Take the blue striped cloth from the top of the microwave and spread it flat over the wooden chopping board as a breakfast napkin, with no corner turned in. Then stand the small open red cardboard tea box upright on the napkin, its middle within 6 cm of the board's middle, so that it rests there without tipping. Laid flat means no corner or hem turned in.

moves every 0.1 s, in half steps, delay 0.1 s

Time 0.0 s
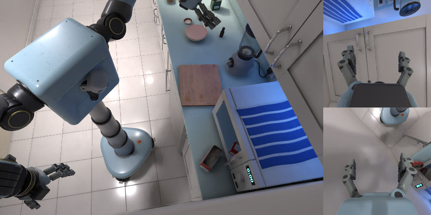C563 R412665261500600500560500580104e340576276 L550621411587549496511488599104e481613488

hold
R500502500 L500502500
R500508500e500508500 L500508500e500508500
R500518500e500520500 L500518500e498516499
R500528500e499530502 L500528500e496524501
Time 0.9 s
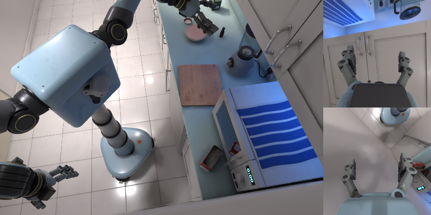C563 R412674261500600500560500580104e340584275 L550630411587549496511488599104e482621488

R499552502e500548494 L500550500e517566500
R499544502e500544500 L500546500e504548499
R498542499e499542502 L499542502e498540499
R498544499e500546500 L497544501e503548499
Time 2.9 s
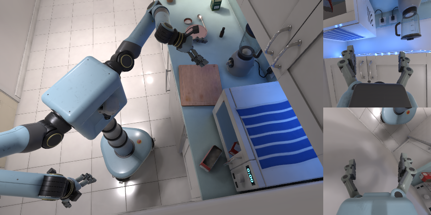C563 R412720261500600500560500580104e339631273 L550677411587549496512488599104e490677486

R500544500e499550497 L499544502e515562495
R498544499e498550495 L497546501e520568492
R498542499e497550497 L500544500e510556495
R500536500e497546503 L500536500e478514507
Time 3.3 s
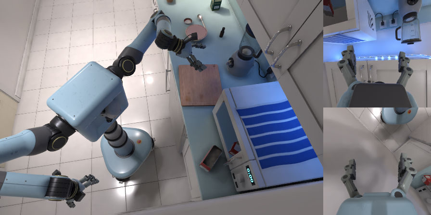C563 R412729261500600500560500580104e339641272 L550686411587549496512488599104e494690485

R499526502e497536508 L499524502e464494511
R497516501e499522504 L497514503e481500506
L497506501
hold
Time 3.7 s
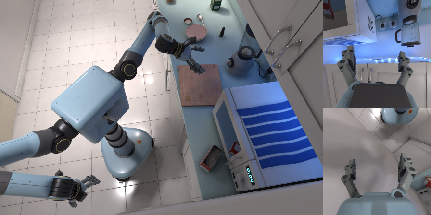C563 R412734261500600500560500580104e338649273 L549690411587549496511488599104e490693486

R500500500
hold
hold
hold
L501502498499500502500
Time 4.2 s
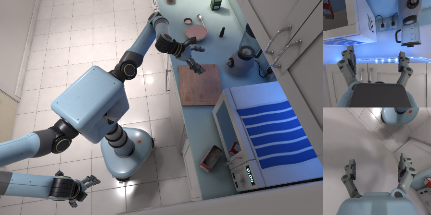C563 R412734261500600500560500580104e338649272 L550690411587549496511488599104e490693486

L501508496495498507500
L502518494486496514500
L502530488477494524500
L502540482466490535500
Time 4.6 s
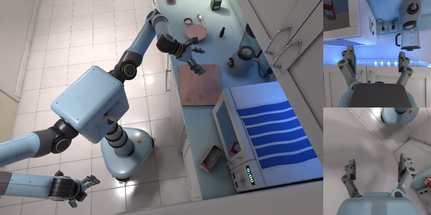C563 R412734261500600500560500580104e338649272 L550693410584554494510495599104e489691486

L500544477456480546500
L492542469445472553500
L491536461437462558500
L496524452428450564500
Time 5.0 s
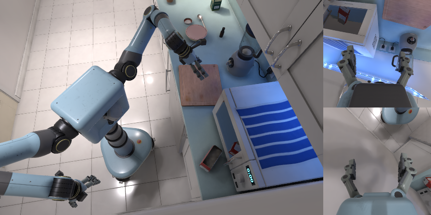C563 R412734261500600500560500580104e338649272 L549703404561577482486533594104e485680484

L508510441425438567500
L523492430422428563500
L541478421421422559500
L561466420423418555500
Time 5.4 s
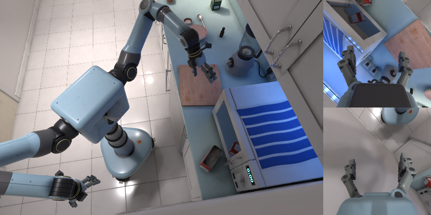C563 R412734261500600500560500580104e338649273 L553703390538584461430553548104e482662474

L579460422427418548500
L592460427433422540500
L593464436440430532500
L587468446449440524500
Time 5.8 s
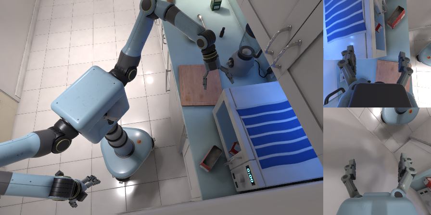C563 R412734261500600500560500580104e338649273 L570695375539574445408534481104e487650458

L575472457458452517500
L556478467469464510500
L535486481481478506500
L515494493491490501500
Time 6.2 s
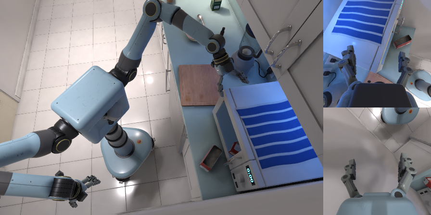C563 R412734261500600500560500580104e338649273 L582691368547566441414518452104e490647449

hold
hold
hold
hold
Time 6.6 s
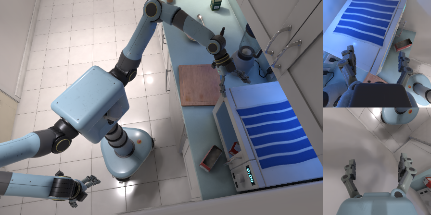C563 R412734261500600500560500580104e338649272 L583691368548564440415517450104e491647448

R504506501503498497500 L494502506500502500494
R511512506507496492500 L487506512500502500489
R519520511515494482500 L478512526500504500500
R531524515520492475500 L469518538500506500490
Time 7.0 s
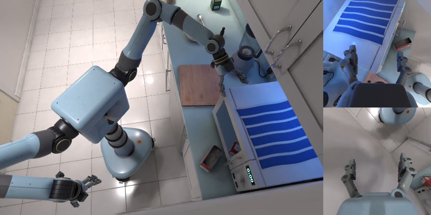C563 R414736262505600505558493581104e335656267 L581692370547564440414517451093e490649453

R538524518520490469500 L460524547499508502500
R546518521518488466500 L459528549499508502494
R549510524517488466500 L462532548500508500500
R551502523516488467500 L464532542502508501495
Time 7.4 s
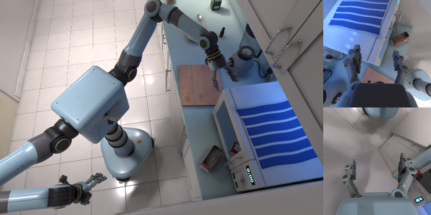C563 R422740266524595518549472583104e329676254 L574697379544564437412517455082e490660467

R552492521514488467500 L469530538502506501500
R553482519513490464500e516648457 L479528535501506503494
R554472521511490464500e519644464 L487526529501508503500
R555468524511490464500e520586480 L496526518502508501494e559660496
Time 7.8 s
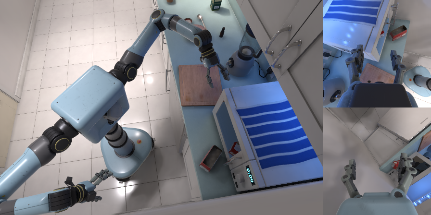C563 R432738270544584530533453582104e329700246 L568702387541564435410517459071e495686481

R555466530511490464500e524572485 L499524504502508501500e557634478
R556470535513488464500e547614481 L499524491502508501495e548604466
R556476535517488466500e566638483 L498516476502508501500e558606440
R557484537520490467500e574636495 L500508464502508501494e570612412
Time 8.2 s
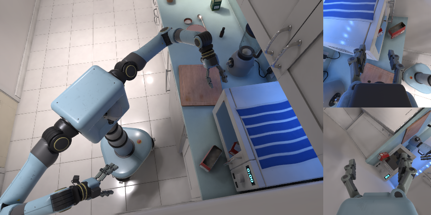C563 R443732276561568540514441580104e335721241 L568706387538564433408517465060e505712478

R560484541522492468500e578630507 L514500460500506500500e577598385
R559482542522492468500e584628520 L531494462500506500496e571576374
R558478540524494468500e592624533 L550490456500508500500e567554360
R559476538525496471500 L565490449502508501500
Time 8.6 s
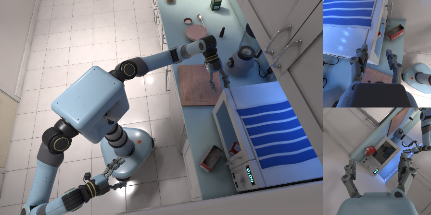C563 R455729284571546553495429570104e351748242 L572706379535564431407517469050e519732458

R560474539529498472500 L575494440502508501500
R562472539531500473500 L579498433500506500500
R563468537530502475500 L578500424500506500500
R564466536531504479500 L574504418501506498500
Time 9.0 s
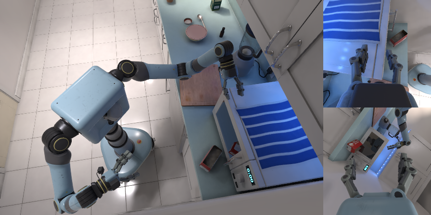C563 R470722293578517561478418552104e379776259 L589704365529564429404516475050e530733423

R555470530528504482500 L560506422501506498500
R542476526524504487500 L544508435
R526482518515504493500 L526504458501500498500
R516488510510502497500 L513502475501500498500
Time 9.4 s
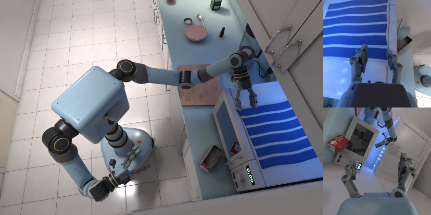C563 R479717298580500560471412538104e396786276 L599705351527564428404516479051e532727407

L508500488
R502498501503500499500 L504502495
hold
hold
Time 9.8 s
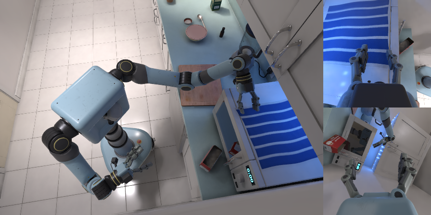C563 R480717299580498560470412536104e398786278 L600706350527564428404517479051e532727406

hold
hold
L515500501
L530504500502500501500
R500500500 L537516498
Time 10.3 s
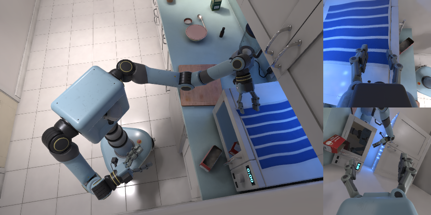C563 R480717299580497560470412536104e397787278 L602706350527564428404517479050e532725405

L532528499502500501500
L521528501
L508520503
L502516501
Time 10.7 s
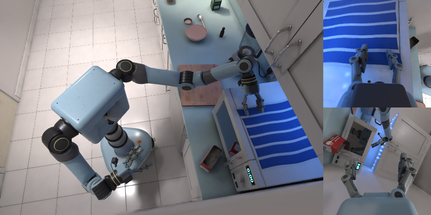C563 R480717299580497560470412536104e397787278 L607710350526565429404516479050e532723404

L504516501
hold
hold
L502512501504502499490
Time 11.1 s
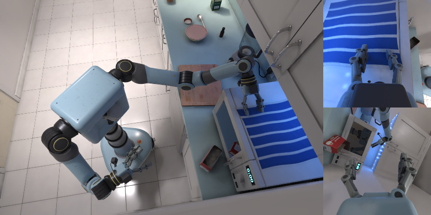C563 R480717299580497560470412536104e397787278 L607710350527564428404517479050e532724404

L502508501506506494490
L502506501508510490490
L500506500507512487490
L498506499507514486490
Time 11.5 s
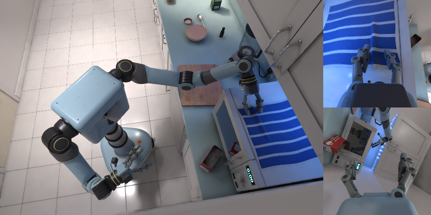C563 R480717299580497560470412536104e397787278 L607710350527565429404524485034e532723404

L497506501505514485490
L500504500505510491490
L500502500503504497490
L500500500501500498490
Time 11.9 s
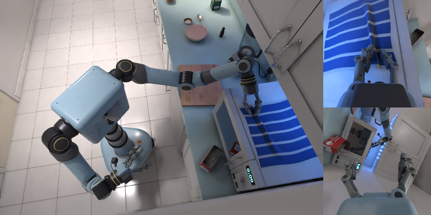C563 R480717299580497560470412536104e397787278 L607710350526565429405530493018e532724404

L500500500500500500492
L500502500500500500495
L498504499
L498504499
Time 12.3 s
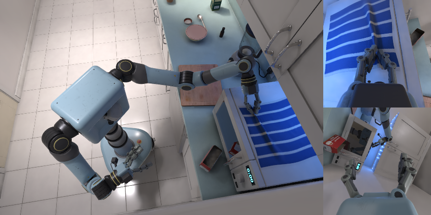C563 R480717299580497560470412536104e397787278 L607709350527565429405531493003e532723404

L498500499
L491492495
L481482489
L472468484
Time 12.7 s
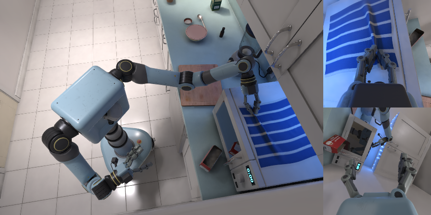C563 R481717299580498560470412536104e397787278 L606708349527565429405531492003e532724403

L468464482
L477474487
hold
hold
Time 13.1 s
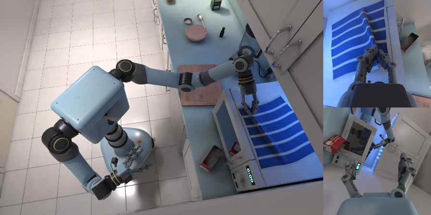C563 R480717299580497560470412536104e397787278 L601703346527565429405531492003e532723401

hold
hold
hold
R508498501503500503496 L497498497499498504500
R523498500505500504492 L493496489495496509500
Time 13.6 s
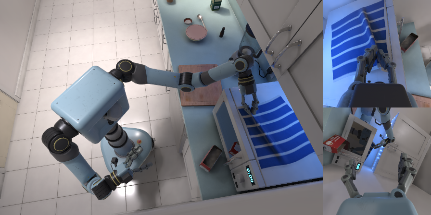C563 R480717299580498560470412536104e397787278 L601703346527565429405531492003e532723401

R547494500509500505500 L488492479490494516500
R563492501508498507496 L483488471486492522500
R573490503508498507500 L479486465482490526500
R576490502508498507496 L479488465482488526500
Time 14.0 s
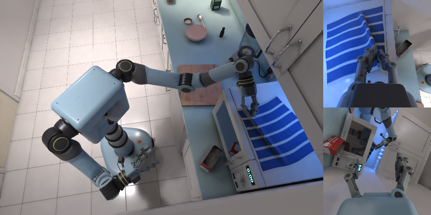C563 R491716299579498561474409531092e409786285 L599702342522563425403518486003e531722400

R575490499510500508500 L478490467482488526500
R575490499510500508497 L478490467482490526500
R575492499510500508500 L477490464482490527500
R577490500510500508496 L477490464482490527500
